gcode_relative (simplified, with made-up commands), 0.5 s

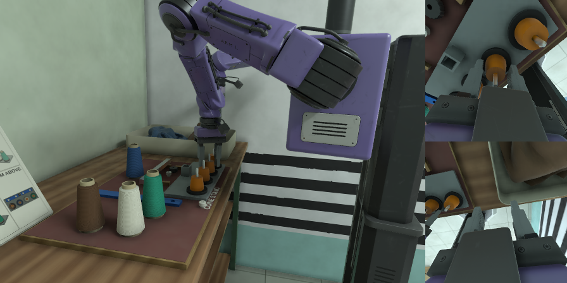R 455 -240 186, 0 0 -100, 18 -98 0, 50. L 391 -24 63, 0 0 -100, -76 -65 0, 45. Base. Camera 62 762 341, 37 -90 -23, -92 -38 3

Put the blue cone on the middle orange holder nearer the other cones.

T2 G91 G1 X6.1 Y2.8 Z51.7
